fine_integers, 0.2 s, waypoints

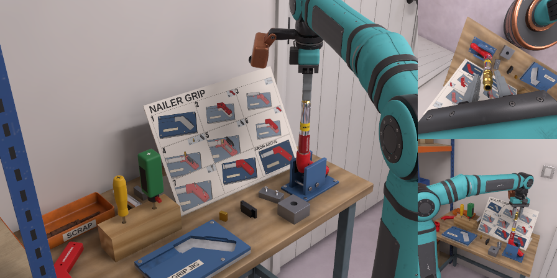R 481 320 1058, 0 0 -100, -94 -34 0, 32. Base. Camera -683 -73 1615, 75 44 -49, 48 -87 -4
48105,31958,105753,-25687,18061,-80,3215,0,0,0

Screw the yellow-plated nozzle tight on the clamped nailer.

48105,31958,105753,-31359,2466,-3,3215,-11,48,-11
